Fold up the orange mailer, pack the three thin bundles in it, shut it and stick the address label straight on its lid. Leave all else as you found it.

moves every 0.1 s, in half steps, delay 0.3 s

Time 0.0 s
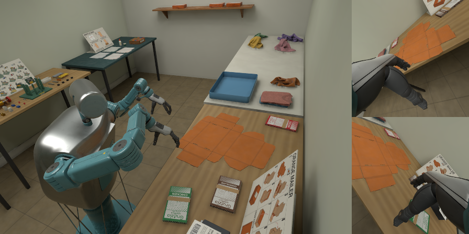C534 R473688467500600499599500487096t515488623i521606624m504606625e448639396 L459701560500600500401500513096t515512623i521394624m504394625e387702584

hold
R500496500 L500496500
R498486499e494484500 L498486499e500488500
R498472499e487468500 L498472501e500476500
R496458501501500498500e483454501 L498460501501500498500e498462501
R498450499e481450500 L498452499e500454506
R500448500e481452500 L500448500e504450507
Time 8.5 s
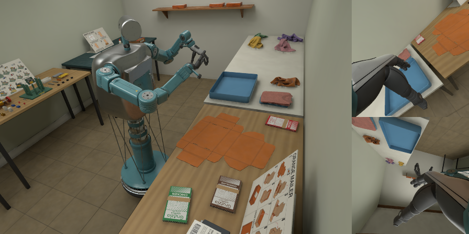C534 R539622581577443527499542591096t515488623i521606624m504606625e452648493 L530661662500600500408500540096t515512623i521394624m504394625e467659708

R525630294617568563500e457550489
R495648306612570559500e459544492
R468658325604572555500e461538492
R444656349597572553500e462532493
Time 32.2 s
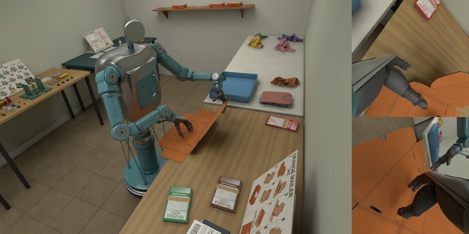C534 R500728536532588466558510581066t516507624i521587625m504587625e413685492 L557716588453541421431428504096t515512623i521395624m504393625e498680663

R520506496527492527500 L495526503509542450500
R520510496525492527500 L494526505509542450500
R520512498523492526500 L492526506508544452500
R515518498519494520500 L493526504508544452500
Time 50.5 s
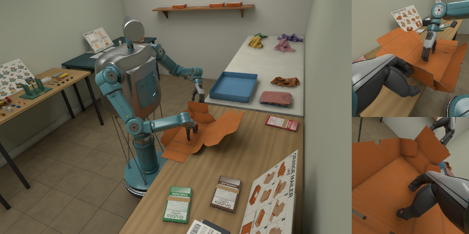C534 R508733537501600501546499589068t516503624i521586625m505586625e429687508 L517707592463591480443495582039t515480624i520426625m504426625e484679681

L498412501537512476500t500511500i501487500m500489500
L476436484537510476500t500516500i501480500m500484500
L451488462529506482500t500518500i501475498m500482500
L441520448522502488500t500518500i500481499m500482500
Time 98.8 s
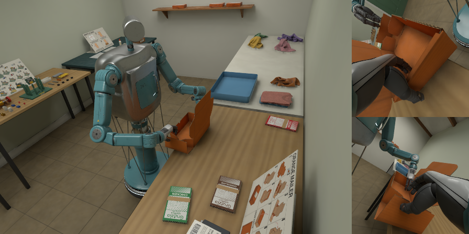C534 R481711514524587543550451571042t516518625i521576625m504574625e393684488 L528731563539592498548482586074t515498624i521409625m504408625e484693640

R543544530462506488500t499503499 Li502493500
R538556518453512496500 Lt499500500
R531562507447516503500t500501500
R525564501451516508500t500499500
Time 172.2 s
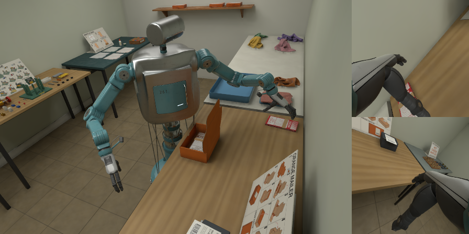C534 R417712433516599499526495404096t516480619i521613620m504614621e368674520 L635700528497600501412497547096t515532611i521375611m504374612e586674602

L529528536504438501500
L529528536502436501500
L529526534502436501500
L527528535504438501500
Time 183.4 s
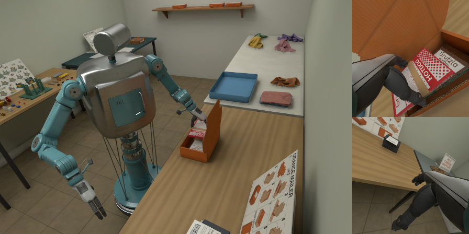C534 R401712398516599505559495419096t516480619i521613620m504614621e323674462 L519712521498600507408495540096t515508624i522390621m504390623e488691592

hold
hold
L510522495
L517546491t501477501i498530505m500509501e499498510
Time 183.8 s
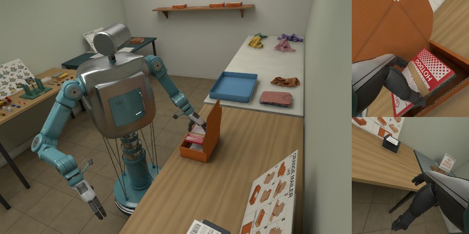C534 R401712398516599505559495419096t516480619i521613620m504614621e323674462 L516712515498600508409495542096t515508624i522390621m504390623e487692588

L515568492e493500517
L509574497
L502560499
L500534500498502499500
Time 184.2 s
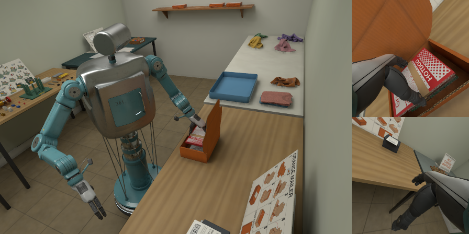C534 R401712398516599505559495419096t516480619i521613620m504614621e323674462 L519721513498600508409495542096t516508624i521390621m504390622e487692590

hold
L499516502
Lt499477501i500531505
Lt500473501i500521504m501512502
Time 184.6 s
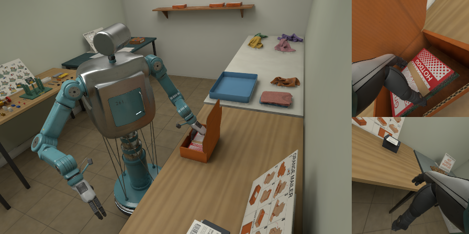C534 R400712399516599505559494419096t516480619i521613620m504614621e323674462 L519727513499600507410496543096t516508624i520391621m503390622e485692591

L502500499500500500500
hold
hold
hold
hold
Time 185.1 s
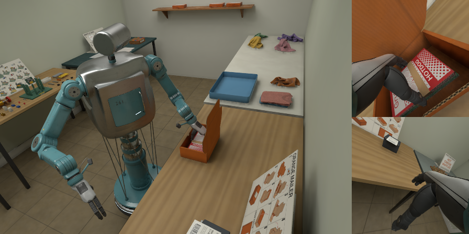C534 R401712398516599505559495419096t516480619i521613620m504614621e323674462 L520727512498600507410495543096t516508624i521390621m504390622e485693591

L500500500500500500500
hold
hold
hold
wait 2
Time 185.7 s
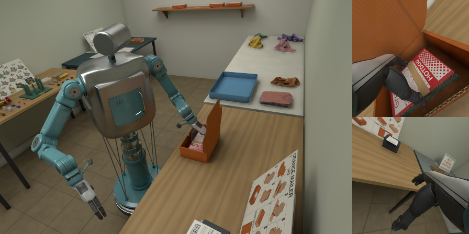C534 R400712398516599505559495419096t516480619i521613620m504614621e323674462 L520727512498600507410495543096t516508624i521390621m504390622e485692591

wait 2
Lt500478502i499518505m500511502
Lt500491502i500507503m500504501
Lt500501500i500499500m500499500
Lt500501500i500499499m500499499
Lt500501500i500498498m500498498
Li500498498m500497498
Lt500502499i500495496m500494496
Lt500510496i500493496m500490495
L502498501t499510495i500495497m500489494
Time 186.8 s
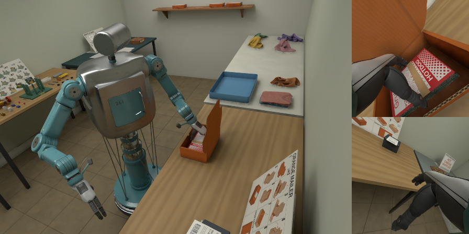C534 R400712398516599505559495419096t516480619i521613620m504614621e323674462 L520727513498600507410495543096t516512623i521387619m504389621e485692591

L500478500t499507496i500498500m501491495
L497452503i500498500m501495498
L498428501i500503502m500501502
L499418502i500505503
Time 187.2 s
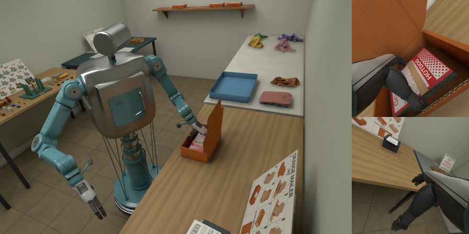C534 R401712398516599505559495419096t516480619i521613620m504614621e323674462 L520724513498600507410495543096t516517620i521382616m504381617e486692591

L500442500502500501500m500505503
Li500501500m500501500
Lt500493502i500503501m500502500
Lt500499501i500499500m500500501
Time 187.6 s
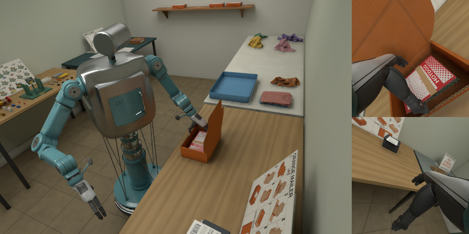C534 R400712398516599505559495419096t516480619i521613620m504614621e323674462 L519711513498600507410495542096t515520618i521386619m504383619e489691587

L500500500t500496502i500503502m500502501
R502498501501502498500t500504501i500498501m500497501 L501500502t500505499i500498500m500500501
R514482509510516488500t500509504i500493504m500492504 L513496519492494506500t500497502i500504503m500505504
R530462518522530477500t500512505i500489505m500488504 L524490539481488513500t500492504i500509505m500510506
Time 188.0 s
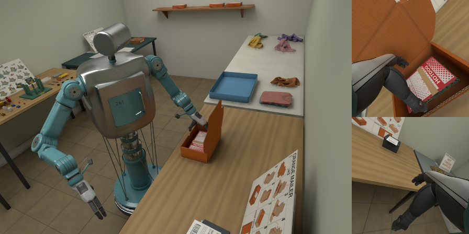C534 R400712398516599505559495419096t516480619i521613620m504614621e323674462 L519711513498600507410495542096t515518620i521386619m504384620e489691586

R541452523528538471500i500489504m500489503 L531486549476484518500t500488505i500513506m500512505
R543450524528542469500t500508502i500489502m500489501 L532486552475482520500t500489504i500514504m500513503
R541452523528542469500t500507501i500492501m500488500 L533488550475482520500t500490502i500511502m500512501
R541454523530540470500i500493500m500490500 L533488550476484518500i500510500m500512500e477494549
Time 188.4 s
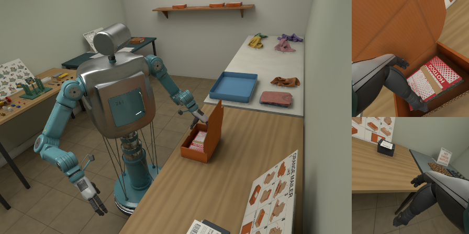C534 R406705402531594513543498410096t516490624i521603624m504603625e327677463 L523709519490599496407492537096t515512623i521394624m504393625e487691594

R541454523531540468500t499504500i500494500m500495500 L532488552476484518500i500504500m500510500e476494543
R542454526529540467500t499504500i500494500m500497500 L532488552476482518500t500498499i500503499m500504499e474496536
R542454526528542469500t500504500 L531490549476482518500t500498500i500503500m500503500
R542452526528542471500t500504500 L531490549476482518500t500497500
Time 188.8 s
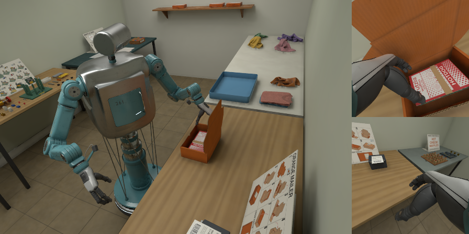C534 R416694407557580519515513402080t516498625i521593625m504591625e335683466 L530706529478594476405485527080t515502625i521407626m504407625e483690604

R542454526528540469500t500501500 L531490549476482518500t500496500
R544454528528540469500t500503500i500497500m500498500 L530490551476484518500
R543454530528540469500t500500499i500500501m499500500 L530490551476484518500t500499500i500499500
R542456527528540471500t500501500i500499500m500499500 L529490549476484518500t500494501i500505500m500503500
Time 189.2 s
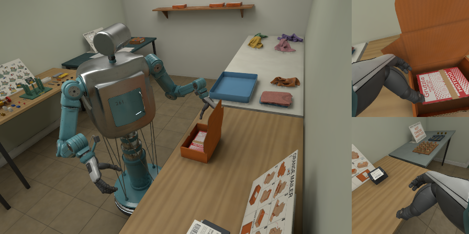C534 R426684412578561513491533406073t515502625i521590625m504590625e346689470 L536704539470585456405476518074t515499625i521410626m504410625e477689608

R528472517518526481500i500501500m500501500 L520494531484488512500t500500499i500500499m499500500
R513488506507510492500 Lt500497500i500501500m500501500
Rt500501500i500501500 Lt500502499i500497500m500499500
Lt500501500m500499500
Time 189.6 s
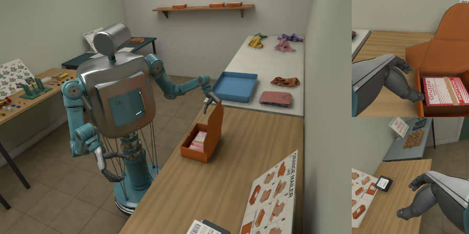C534 R434674417590543501476552418071t515503624i521589625m504589625e360692475 L541701548467572440406467513068t515495625i521413626m504411625e475689610

L500500500
B501502507
B504506520
B507511535
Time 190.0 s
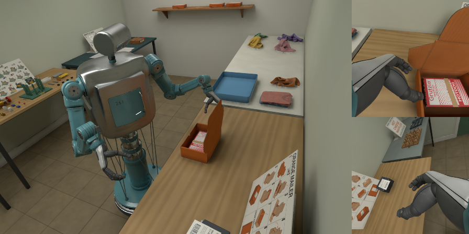C534 R435674417591542501476553419071t515504625i521590625m504590625e361693475 L541701548467572439406467512071t515496624i521410626m504410625e475689610

B509516549
B511519559
R499500502 B512521566
B513522570
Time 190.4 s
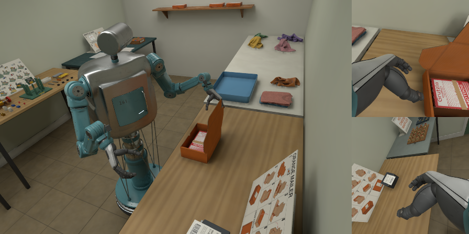C534 R457674423590542512486553416071t515504625i521590625m504590625e374693472 L547701566475572436405467501071t515496624i521410626m504410625e474689618

B513523569
B512521565
B510518558
B509515548
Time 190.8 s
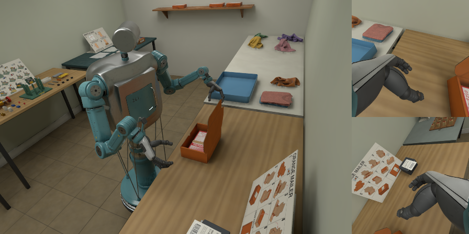C534 R491674438586542528502553415071t515504625i521590625m504590625e402693470 L553701595487572432407467483071t515496624i521410626m504410625e470689634

B507511535
B504506520
hold
hold
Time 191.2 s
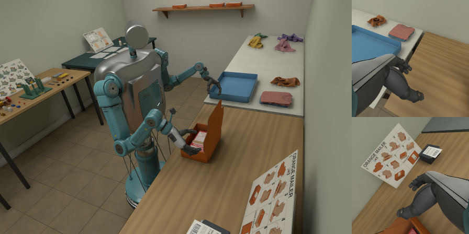C534 R516674455580543541515553416071t515504625i521590625m504590625e423693473 L553701620498572431411467469071t515496624i521410626m504410625e466689644

hold
hold
hold
hold
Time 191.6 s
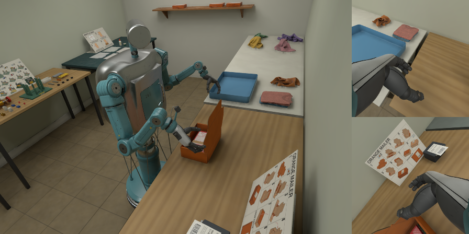C534 R516674455580542542515553416071t515504625i521590625m504590625e424693473 L552701620498572431411467469071t515496624i521410626m504410625e465689645

R500500500 L506484454493496502500
R502500501 L513466410486490504500
R504500501 L517458390484488504500
R503500503500498500500 L517460390482488503500
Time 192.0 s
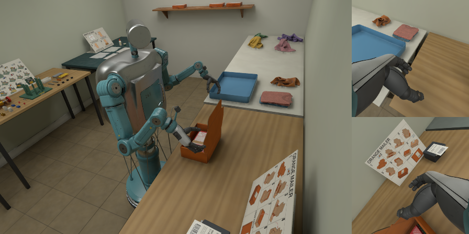C534 R516674455580542542515553416071t515504625i521590625m504590625e424693473 L553700617498571430411466468071t515496624i521410626m504410625e466690644

L516460392482488503500
R502500501 L516460392482488503500
R502500501 L515460390482488505500
R501500502 L515458390482488505500
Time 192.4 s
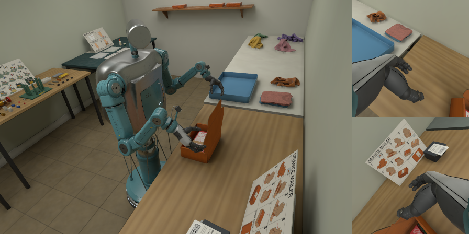C534 R517674456580542542516553417071t515504625i521590625m504590625e425693473 L557691593503562422415460465071t515496624i521410626m504410625e475694634

R501500502 L515458390482488503500
R503500503502498501500 L515460390482488503500e545496443
L515460390482488503500e549488463
R502500501 L516462400484488504500e546486460
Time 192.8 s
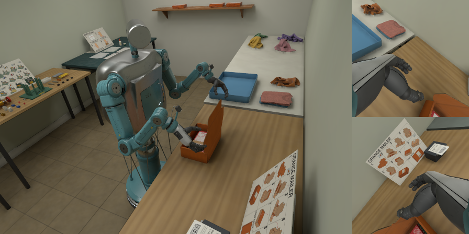C534 R517674456580542542516553417071t515504625i521590625m504590625e425693473 L561681566510550414421452463071t515496624i521410626m504410625e485696619

L509476438489494501500e525492466
R500500500 L503492476496498501500e507498485
hold
hold
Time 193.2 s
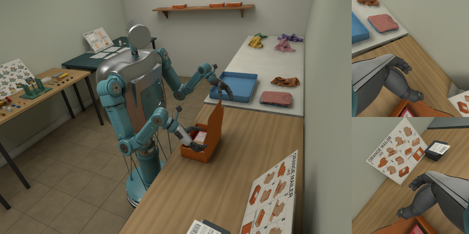C534 R518675456580542543517553417071t515504625i521590625m504590625e425692473 L563674549514543411424447462071t515496624i521410626m504410625e494693610

L499500502
Le510494530
Le522486557
Le529478570
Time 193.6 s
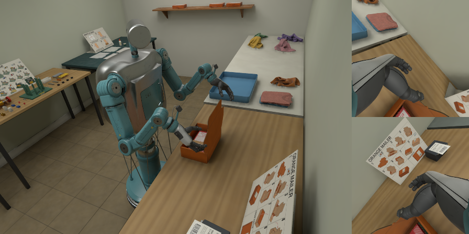C534 R518674456580542543517553417071t515504625i521590625m504590625e425692473 L563674549515543411424447462071t515496624i521410626m504410625e494693610

Le530472568
Le530468566
L500500500e529464561
Le525468549
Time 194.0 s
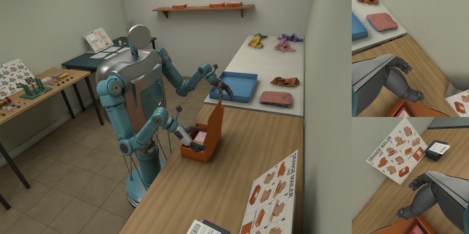C534 R518674456580542543517553417071t515504625i521590625m504590625e425692473 L563674549515543411424447462071t515496624i521410626m504410625e499689623

hold
hold
hold
hold
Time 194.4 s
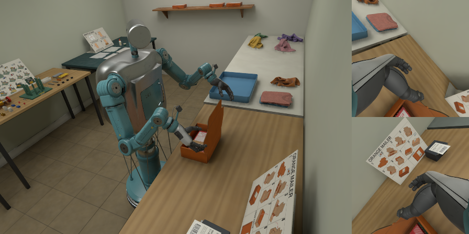C534 R518674457580542543517553417071t515504625i521590625m504590625e425692473 L563674549515543411424447462071t515496624i521410626m504410625e504683632

R513510525e500502506 L489510476
R525520547e497502503 L477520451
R531524557e503504511 L471524439
R529524557501500502500e507502511 L471524443499498504500
R525522549512506510500e520496502 L477522453500492515500
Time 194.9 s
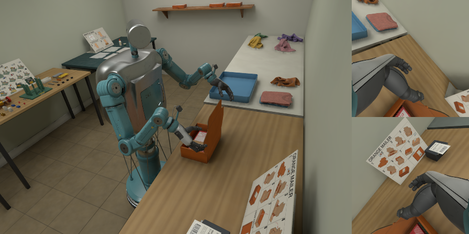C534 R520676461580542543517553417071t515504625i521590625m504590625e425693474 L561676544514543411424447463071t515496624i521410626m504410625e503685629

R517520534520514517500e532488491 L483520468502484528500
R502514521525526527500e541478477 L484514485507474538500
R490508514529534534500e549472475 L481506500510466543500
R482502511533536537500e554466475 L479502506511464547500
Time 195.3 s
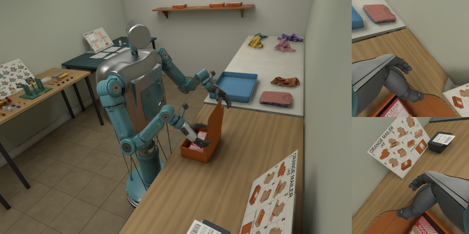C534 R525680471579544543511558420071t515504625i521590625m504590625e429692474 L556680535515543411430442460071t515496624i521410626m504410625e503688618

R484504512534532538500e549462469 L480504504509468551500e538472457
R488506511541522538500e536452444 L483506501504476556500e562452502
R490508512548514534500e517450436 L485508502496484560500e558454522
R492510512556510523500t502501500m498500500e501472456 L485510500484492560500e524480516
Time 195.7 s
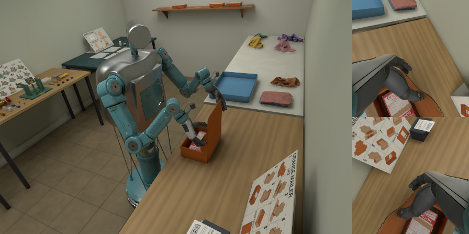C534 R523682474576554535478573435072t514503624i521590625m505590625e439685468 L553682535520554418463427443072t514497624i521410626m505410625e508685605

R494510513560508510500t503501500e484492476 L487510496471494554500t503499500e499502518
R497510516563506498500e471514498 L487510494461494547500e479518521
R500510513559504491500t504501500 L489510495457496539500t503499500m498499500e465528519
R495506494541498483500m498500500 L502506507462502522500t503499500
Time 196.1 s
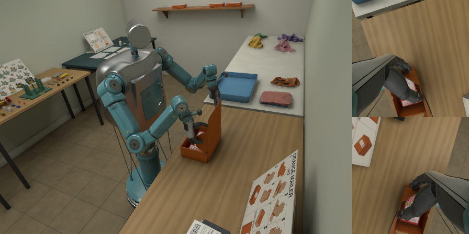C534 R521684477569554548457584467072t513503624i521590625m505590625e440679459 L549684535505554416501416446072t513497624i521410626m505410625e515680609

R492500472521494479500 L516500522472506504500t501500500
R494496458507488490500e481488473 L529496530485512500500t499500500e510488535
R501494456503484505500t499499500e507460450 L536496526502516507500m500501500e544460528
R516494463506482529500e542428439 L540494512518518522500m500502500e575430506
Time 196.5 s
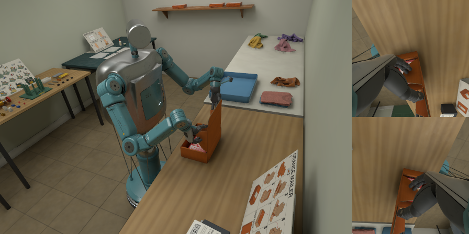C534 R520685476573527563466594499071t516504624i521590625m503591625e433683460 L549684536495527404520406473071t516496624i521410626m503409625e509684614

R521496473509484545500m501499500e566412449 L534496500529516534500e582416483
R515496484507490533500t499500500e549438471 L521496498522510523500m501501500e554440481
L508498500510504509500e519476491
hold
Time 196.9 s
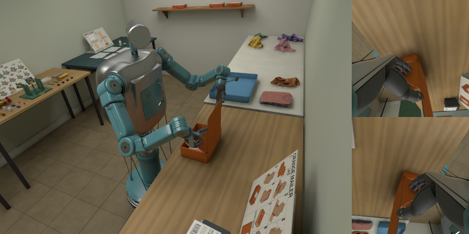C534 R521684470562532572455589499071t516504624i521590625m503590625e440670449 L555684539482532407527411464071t515496624i521410626m503410625e522672616

R498500499
R501502502497498503500 L499500498504500499500
R503500518482490518500e528466492 L489500488525510495500e526466485
R503500532467482532500e550436488 L479500479544522493500e543436469
